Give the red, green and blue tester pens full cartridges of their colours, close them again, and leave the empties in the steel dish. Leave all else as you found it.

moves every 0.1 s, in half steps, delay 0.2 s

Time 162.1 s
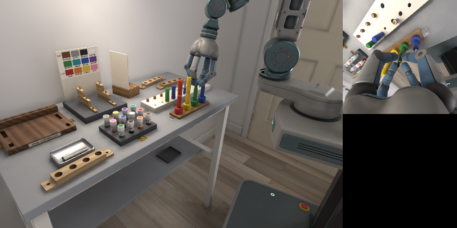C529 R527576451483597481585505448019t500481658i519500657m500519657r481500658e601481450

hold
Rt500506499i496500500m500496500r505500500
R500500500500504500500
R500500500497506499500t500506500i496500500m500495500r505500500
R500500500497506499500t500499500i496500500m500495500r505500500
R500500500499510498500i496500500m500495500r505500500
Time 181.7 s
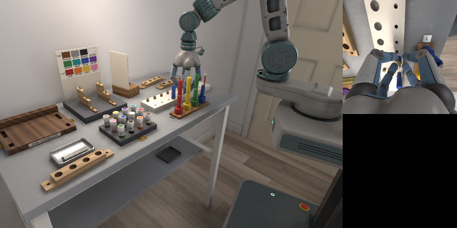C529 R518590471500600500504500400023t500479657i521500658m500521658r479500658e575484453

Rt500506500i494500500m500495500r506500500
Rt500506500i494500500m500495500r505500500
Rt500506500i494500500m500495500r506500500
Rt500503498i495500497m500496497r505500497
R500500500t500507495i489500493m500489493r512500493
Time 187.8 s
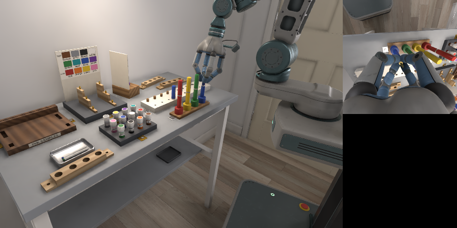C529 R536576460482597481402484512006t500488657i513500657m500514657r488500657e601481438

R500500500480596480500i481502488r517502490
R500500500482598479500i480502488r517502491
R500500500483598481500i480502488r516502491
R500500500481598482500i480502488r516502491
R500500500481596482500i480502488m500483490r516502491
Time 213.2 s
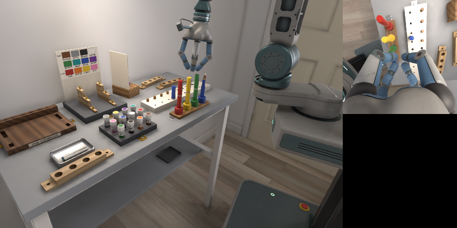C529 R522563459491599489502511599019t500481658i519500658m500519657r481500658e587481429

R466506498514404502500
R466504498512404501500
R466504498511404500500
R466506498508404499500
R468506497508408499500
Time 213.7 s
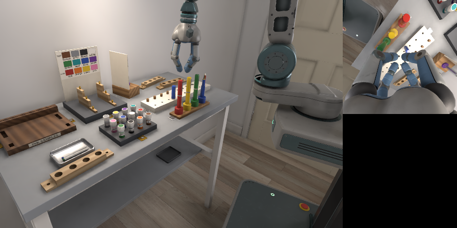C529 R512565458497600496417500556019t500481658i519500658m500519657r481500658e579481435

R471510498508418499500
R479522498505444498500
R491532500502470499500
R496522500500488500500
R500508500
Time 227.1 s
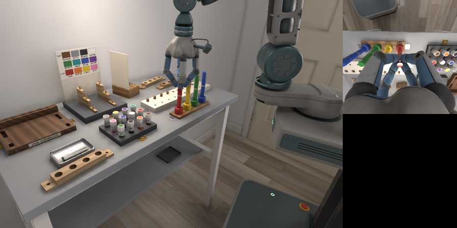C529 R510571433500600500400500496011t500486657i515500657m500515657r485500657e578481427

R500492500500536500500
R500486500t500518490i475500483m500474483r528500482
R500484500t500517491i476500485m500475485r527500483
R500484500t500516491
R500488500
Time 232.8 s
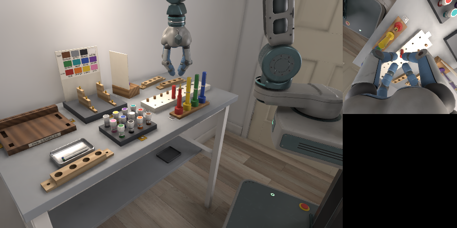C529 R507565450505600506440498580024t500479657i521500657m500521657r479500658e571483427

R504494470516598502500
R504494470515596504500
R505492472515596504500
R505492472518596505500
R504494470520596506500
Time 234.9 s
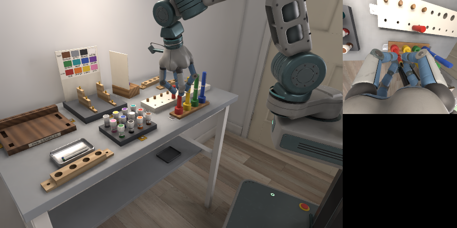C529 R510576433518597519597480514024t500479657i521500657m500521657r479500658e562487406

R501498502
hold
R501500502
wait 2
R500500500500498500500t500504500i496500500m500495500r505500500
R500500500499496498500
R500500500499494498500t500504500i496500500r505500500
R500500500499494498500t500504500i496500500m500495500r506500500
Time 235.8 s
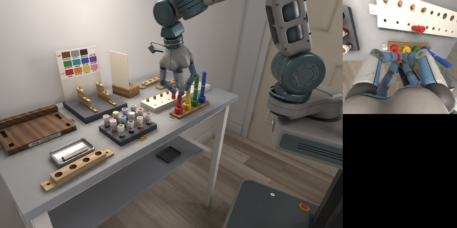C529 R510576433517597519597480515022t500480657i520500657m500520657r480500658e562487406

R500500500499494498500t500504500i496500500m500495500r505500500
R500500500497490499500t500504500i496500500m500495500r506500499
R500500500496478495500t500501500i499500500m500499500r502500499
R501500502492460492500t500506497i491500495m500490495r511500494
R501500502488432488500t500512493i482500489m500482489r519500489
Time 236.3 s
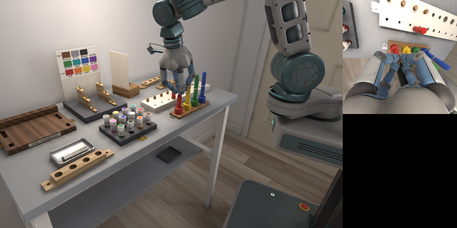C529 R510576433518597519595478524010t500485658i515500658m500514658r486500658e562487406

R500498500484410483500t500515491i477500486m500476485r524500485
R500498500480402480500m500477485
R500498500480398480500i479500487e500498511
R500498500480398480500
R500498500482398479500
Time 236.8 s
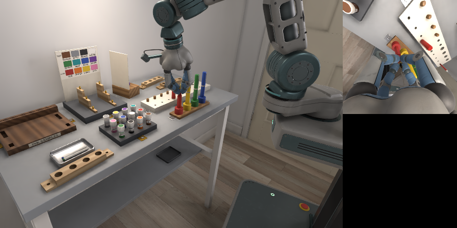C529 R510577433518597519558474577006t500488656i513500656m500513657r488500657e562486409

R500498500482398479500
R500498500480398480500
R500498500480398480500
R500498500482398479500
R502498499482398479500
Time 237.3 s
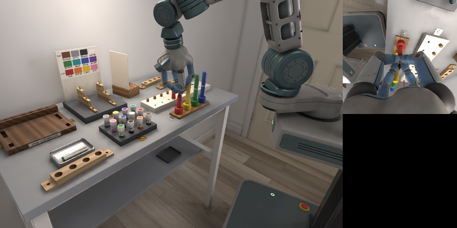C529 R510576433517597519464488593006t500487656i512500656m500512657r487500658e563485413

R503498501481400478500i481500489r525500484
R503498501481400478500
R500498500479398478500
R503498501479398478500m499480487
R503498501482398479500
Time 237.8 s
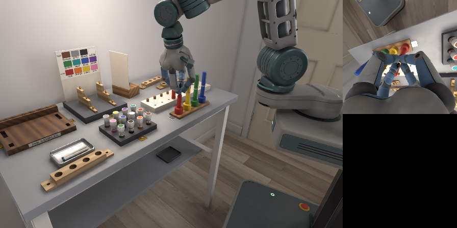C529 R510576433517597519402515514006t500487657i512500656m500512656r487500658e564485419

R502498499482398479500
R503498501482400479500
R501498502482400479500
R501498502482398479500
R501498502482398479500
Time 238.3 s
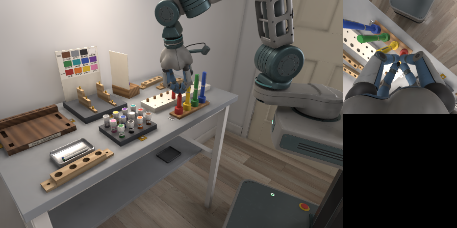C529 R510576433517597519431525433006t500487657i513500656m500512656r488500657e564485423

R503498501482398479500
R503498501482398479500i479500487m499480489r523500485
R501498502482406479500
R501500502490442487500
R501500502496480495500
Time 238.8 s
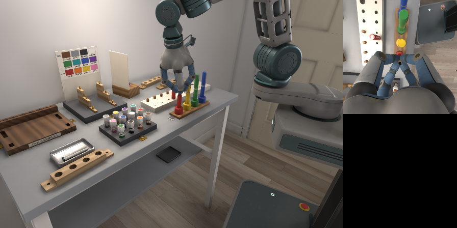C529 R510576433517597519530513406006t500487656i513500657m500512656r488500657e564486428

hold
Ri478500486m499480488
Rt500510495i483500490m500484491r517500490
R503500501503504501500t500503498i494500497m500495497r506500497
R501498502503510501500t500499500i501500500m500501500r499500500
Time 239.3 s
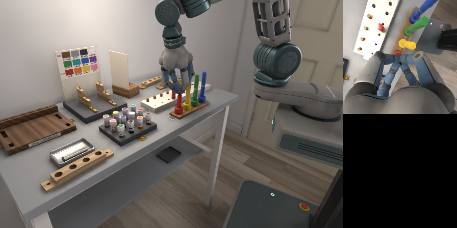C529 R510576433517597518547508412006t500487656i514500657m500512656r488500657e564486428

R501494502506526504500t500497500i503500500m500503500r497500500
R501490502510548509500t500497500i503500500m500503500
R502490499515574515500r499500499
R500492500517596519500t500499500
R500494500518604521500
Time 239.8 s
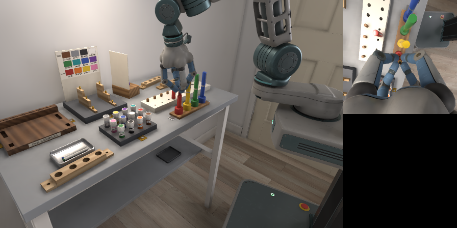C529 R510575433517597519521515403013t500484657i517500657m500516657r484500657e564486427

R500498500520604520500i501500500m500501500r498500500
R500500500520604520500t500499501m500502501r497500501e496498476
R500500500520606520500
R500500500520606520500t500499500i501500500
R500500500520604520500t500499500m500501500r499500500
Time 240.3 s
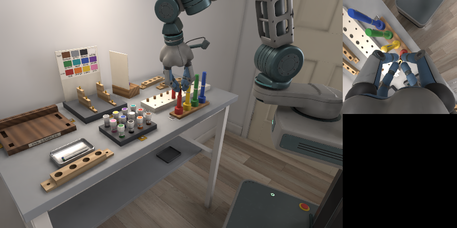C529 R510574433517597519430526434016t500482657i518500657m500517657r483500657e564485423

R500500500520604520500m500501500
R500500500520606520500m500501500
R500500500521606522500
R500500500521604522500
R502500499520604520500
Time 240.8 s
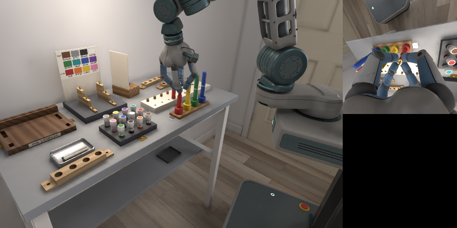C529 R510574433518597519405512528018t500481657i519500657m500519658r481500657e564485418

R500500500518604521500
R500500500521604522500
R500498500521606522500
R500500500520606520500
R500500500520604520500
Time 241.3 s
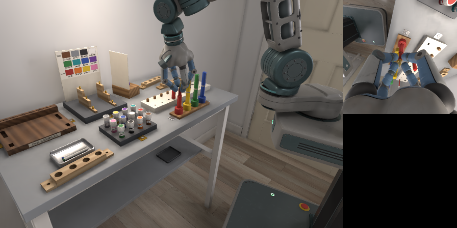C529 R510574433518597519472486595019t500481657i519500657m500519658r481500657e564485413

R500500500521604522500
R500498500521604522500
R500500500520604520500
R500502500520606520500
R500508500521606522500
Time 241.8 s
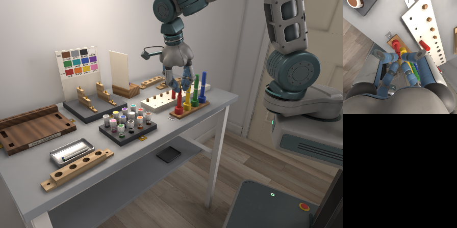C529 R510574433518597519566474571019t500481657i519500657m500519658r481500657e563486408

R500514500518598521500
R500510500512560512500
R500504500
R500502500500502500500
R500500500500500500500
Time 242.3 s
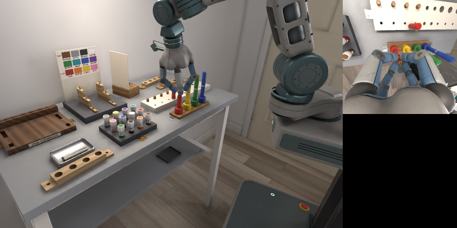C529 R510576433518597519598482501019t500481657i519500657m500519658r481500657e562488405

hold
hold
R501500502500498500500t500505500i495500500m500495500r505500500
R501500502499496498500
R500500500497494499500t500505500i495500500m500495500r505500500
R500500500497490499500t500501500i495500500m500495500r505500500
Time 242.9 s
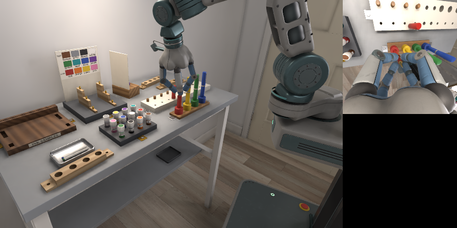C529 R510576433518597519598482501017t500482657i518500658m500518658r482500657e562488404

R500500500496470495500t500501499i498500499m500498499r502500499
R500500500491446489500t500506497i492500495m500492495r508500495
R500500500485422485500t500510494i486500491m500485491r515500491
R500500500481406482500t500512493i482500489m500482489r518500489
R500498500480398480500t500511494i483500490r517500490
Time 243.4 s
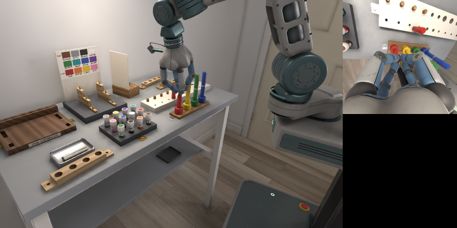C529 R510576433518597519594478525009t500486657i514500657m500514658r486500658e562487405

R500498500482396479500t500510495i484500491
R500498500480396480500
R501498502480396480500
R501498502479396478500
R502498499481396478500
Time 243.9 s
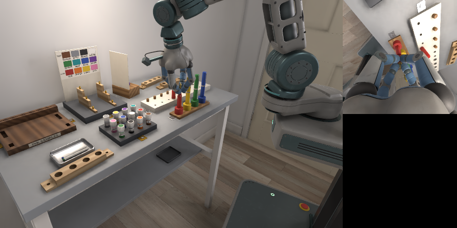C529 R510576433517597519530476593007t500487656i512500656m500513657r487500657e563486410

R502498499482396479500
R503498501480398480500
R501498502479398478500
R500498500481396478500
R500498500482396479500
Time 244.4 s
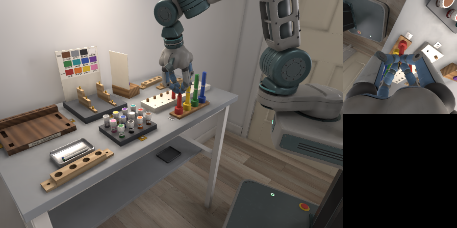C529 R510576433517597519429499570006t500487656i512500656m500512656r487500657e563485416

R503498501480396480500
R503498501479396478500i485500492m499485491r518500489
R501498502481396478500
R500500500482396479500
R500498500482396479500
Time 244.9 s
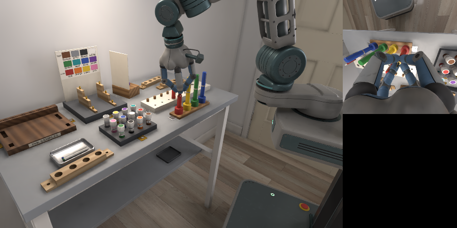C529 R510576433517597519405521478007t500487657i512500656m500512656r487500657e564485421

R501498502482396479500
R501500502481398478500
R501498502481398478500t500512494m499485493r517499491
R500498500480396480500
R502500499480396480500
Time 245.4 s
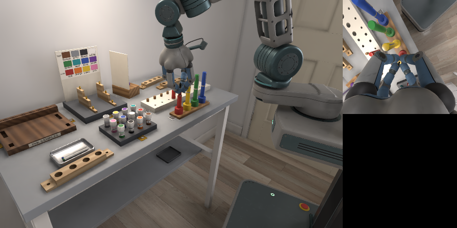C529 R510576433518597519471524407007t500487657i513500657m500512656r488500656e564486426

R502500499483402481500i483499491m499485492r516499491
R500500500490440487500
R501500502496478495500i483499490r516499491
hold
Rt500511494i482499489r516499491
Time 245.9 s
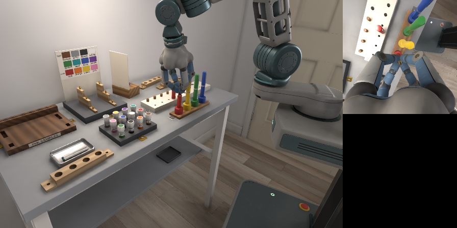C529 R510576433517597519545509411006t500487657i513500657m500512657r488500656e564486428

Rt500508496i487499493m500488494r512499494
R501500502502504499500t500503499i495500498m500496498r504500498
R501500502503510501500t500499500i501500500m500501500r499500500
R500496500504526505500t500497500i503500500m500503500r497500500
R500490500509546509500t500496500i504500500m500504500r496500500
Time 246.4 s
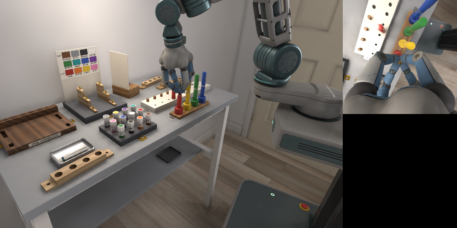C529 R510576433517597519546509412007t500487657i514500658m500513657r487500657e564486428

R500490500515574513500e501496482
R502492499519594518500r499500500
R501494497520602520500t500499500m500501500r499500500
R500498500520604520500t500499500m500501500r499500500
R498500501520606520500m500501500r498500500
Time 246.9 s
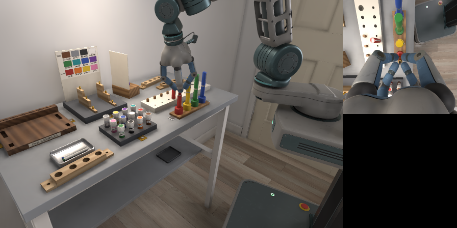C529 R510574433517597519492521402016t500482657i518500658m500517657r483500657e564485425

R500500500520606520500m500501500
R500500500521606522500
R500500500521604522500
R500500500518604521500
R500500500518604521500
